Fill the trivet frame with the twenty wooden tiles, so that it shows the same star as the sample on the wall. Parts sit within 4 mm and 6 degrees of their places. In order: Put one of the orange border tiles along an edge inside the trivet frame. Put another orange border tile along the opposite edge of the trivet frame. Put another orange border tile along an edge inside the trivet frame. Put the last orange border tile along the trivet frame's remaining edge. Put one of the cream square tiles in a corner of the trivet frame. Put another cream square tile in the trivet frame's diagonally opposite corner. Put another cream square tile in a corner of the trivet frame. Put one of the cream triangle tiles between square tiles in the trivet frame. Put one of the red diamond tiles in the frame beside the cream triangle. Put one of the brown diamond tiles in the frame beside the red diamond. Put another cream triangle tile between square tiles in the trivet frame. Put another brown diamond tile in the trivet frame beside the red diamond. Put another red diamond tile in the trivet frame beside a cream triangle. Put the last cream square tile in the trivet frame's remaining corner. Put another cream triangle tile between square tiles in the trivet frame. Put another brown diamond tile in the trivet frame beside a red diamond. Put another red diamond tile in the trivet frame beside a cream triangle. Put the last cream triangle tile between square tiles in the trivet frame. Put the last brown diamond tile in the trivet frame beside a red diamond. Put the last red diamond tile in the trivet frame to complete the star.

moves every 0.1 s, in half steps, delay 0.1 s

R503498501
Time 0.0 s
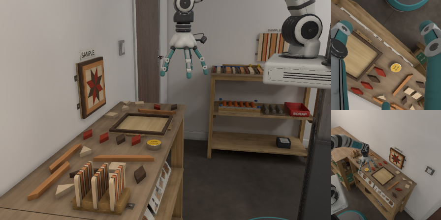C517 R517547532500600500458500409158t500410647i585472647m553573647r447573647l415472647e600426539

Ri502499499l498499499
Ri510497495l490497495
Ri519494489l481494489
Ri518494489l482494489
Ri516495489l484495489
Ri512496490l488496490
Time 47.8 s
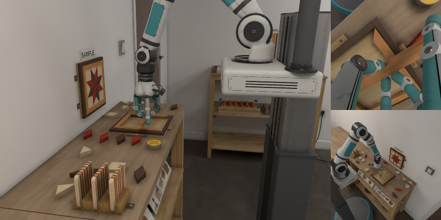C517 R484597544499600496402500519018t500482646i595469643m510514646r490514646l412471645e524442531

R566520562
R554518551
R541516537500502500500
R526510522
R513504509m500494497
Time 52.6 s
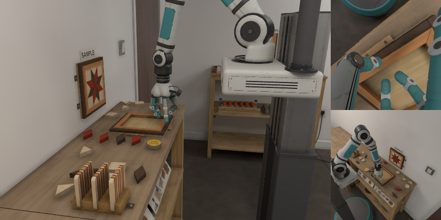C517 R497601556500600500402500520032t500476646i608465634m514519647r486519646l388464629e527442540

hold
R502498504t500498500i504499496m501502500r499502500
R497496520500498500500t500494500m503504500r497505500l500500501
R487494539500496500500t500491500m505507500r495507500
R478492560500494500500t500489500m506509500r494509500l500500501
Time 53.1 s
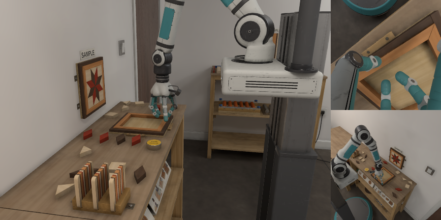C517 R496600560500600500402501518041t500471646i613464629m516522646r484523646l387463629e527443542

R471488576500492500500t500489500m507510500r493509500
R468488588500490500500r495507500
R464492595502490500500l499500499
R462494597502488500500
R462496597500486500500
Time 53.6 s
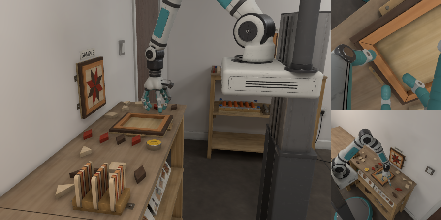C517 R486598584501600500400501509063t500460646i613463629m523532647r477532646l389464631e527448551

R464498597500486502500l498499498
R464500597502486502500
R462502597502486500500
R462504597500486500500l499500499
R462506597500488502500
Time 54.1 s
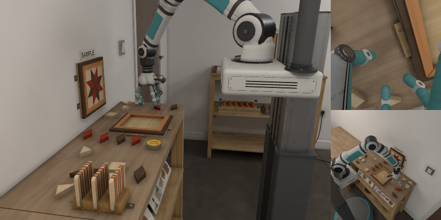C517 R476599608501600499400501497064t500460646i613463629m523532647r477532646l387463629e525458561

R464508595502488502500
R464512595502488502500
R464514593502488502500l498499498
R466514584502490500500
R471512574502492500500
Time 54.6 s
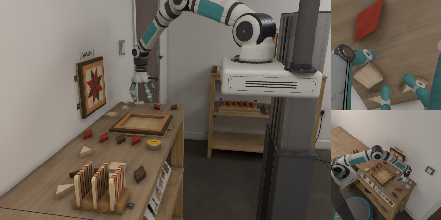C517 R466602634500600499401500485064t500460646i613463629m523532647r477532646l388464630e522477572

R478508556l500500499
R485506539502498502500
R491502521502498502500
hold
Rl499500500
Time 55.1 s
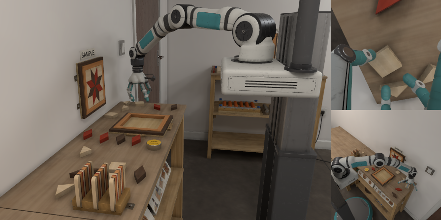C517 R462605646500600500402500482064t500460646i613463629m523532647r477532646l388464629e521495577

R502496498l500500501
Rl500500501
hold
R502496496
hold
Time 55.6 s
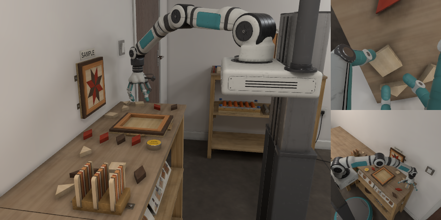C517 R462605646500600500402500482064t500460646i613463629m523532647r477532646l388464630e521495577

Rl499500499
hold
hold
R502512498l498499498
R504526498
R504528498
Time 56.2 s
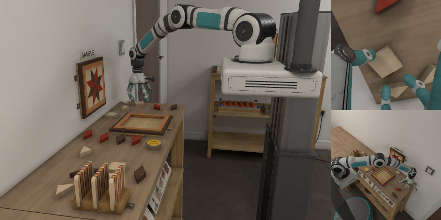C517 R462608646500600500402500482064t500460646i613463629m523532647r477532646l388464630e521497577

R502520498l499500499
R500512498
R500506498
hold
Rl498499498
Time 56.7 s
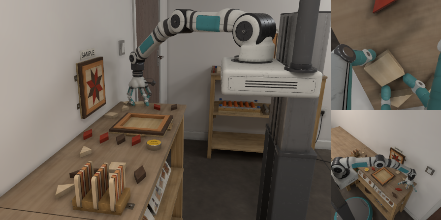C517 R462612646500600500402500482064t500460646i613463629m523532647r477532646l389464631e520500577

hold
hold
Rt500503500m498497500r502498500l500500499
Rt500505500m497496500r503496500
hold
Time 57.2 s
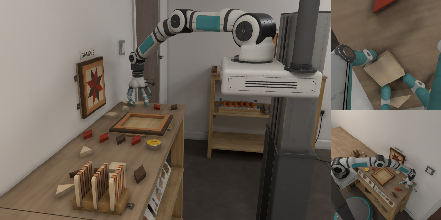C517 R462612646500600500402500482061t500462646i613463629m523531647r477531646l388464630e520500577

Rt500505500m497496500r502496500
Rt500501500m500499500r500499500
Rt500504499i497501502m498497499r502498499l500500501
Rt500505498i495502505m498496499r503497499l503501503
Rt500506498i494502505m497495499r503496499l505502505
R502488496i494502505m497496498l506502505
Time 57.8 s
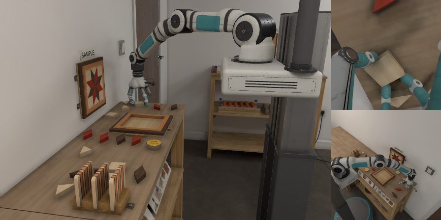C517 R462612646500600500402500482053t500466646i610464631m520528647r480528646l389464630e520500577

R503472490500498500500i494502505m497496498r502496499l506502505
R502464468500488500500i494502505l506502505
R503466432500474500500t500506498i494502504m498496499l506502505
R503472398500456498500i494502504l506502504
R504474377502442498500i494502504m499496499r501496499l506502504
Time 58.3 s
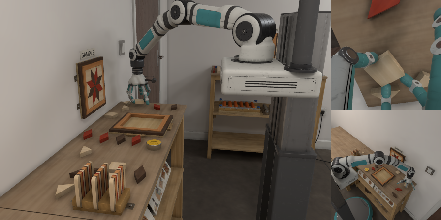C517 R462605636500600500405500468052t500466646i601468639m519528646r481528646l397467637e519483572

R503478371502432498500i494502504l505502503
R505480369502426496500l506502503
R505486367502426496500
R505492367502428498500
R506500377500436498500
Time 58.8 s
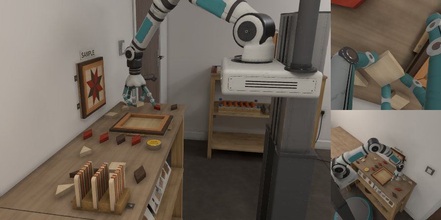C517 R462601605502600503439504421052t500466646i595470643m519528646r480528646l405469642e517465558

R505506395500448498500
R505508420500464498500
R504508440500476500500
R504504464500488500500
R503500486500496500500
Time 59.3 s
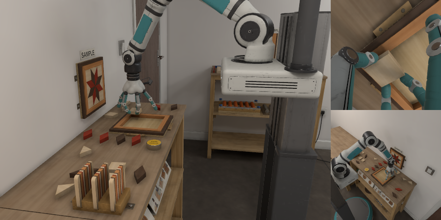C517 R463603578501600505480505402052t500466646i594470643m519528646r480528646l406470642e515457545

R502498498
R502498500498500500500
hold
Rm499495499l501500501
R500502500502500500500
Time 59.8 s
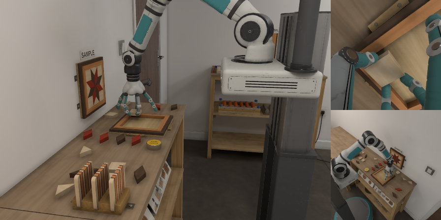C517 R463603577501600505481505402052t500466646i594470643m519528646r480528646l406470642e515457545

R500510500508500499500
R502516496514498499500
R505518492520498497500
R506518494518500497500
R504514494512500499500
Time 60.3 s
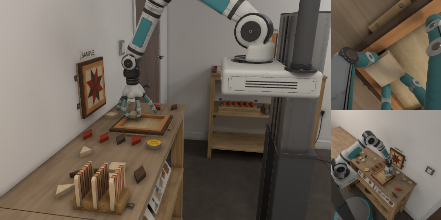C517 R463606576503599516482516403052t500466646i594470643m520528647r480528646l407470643e511459542

R502508498506500500500
R502502500m499495498r500495498
hold
hold
hold
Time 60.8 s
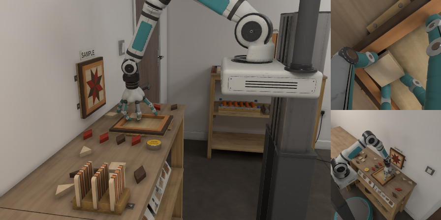C517 R464608576503598520482520404052t500466646i594470643m520527646r480527646l407470643e510460541

hold
R502500502
hold
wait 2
Rt500503499m500498500r500498500
Rt500501500m500500501r500500501
